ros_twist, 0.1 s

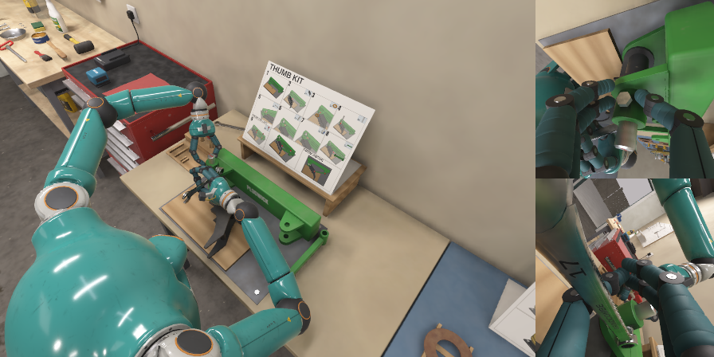R 384 213 169, 0 100 -1, 46 1 89, 0, tips 0 -3 144, 12 4 147, -12 6 146. L 472 270 126, -31 -42 -86, 92 -36 -16, 23, tips 0 21 146, 12 -19 147, -12 -20 147. Base. Camera 60 -404 900, 48 44 -75, 68 -73 0

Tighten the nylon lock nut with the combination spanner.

right_twist: {linear: {x: 0.000, y: 0.000, z: 0.000}, angular: {x: 0.00, y: 0.00, z: 0.00}}
right_gripper: {position: 0.000}
right_thumb: {thumb_x: 0.000, thumb_y: 0.000, thumb_z: 0.000}
right_index: {index_x: 0.000, index_y: 0.000, index_z: 0.000}
right_middle: {middle_x: 0.000, middle_y: 0.000, middle_z: 0.000}
left_twist: {linear: {x: 0.000, y: 0.000, z: 0.000}, angular: {x: 0.00, y: 0.00, z: 0.00}}
left_gripper: {position: 0.023}
left_thumb: {thumb_x: 0.000, thumb_y: 0.000, thumb_z: 0.000}
left_index: {index_x: 0.000, index_y: 0.000, index_z: 0.000}
left_middle: {middle_x: 0.000, middle_y: 0.000, middle_z: 0.000}
cmd_vel: {linear: {x: 0.000, y: 0.000}, angular: {z: 0.00}}
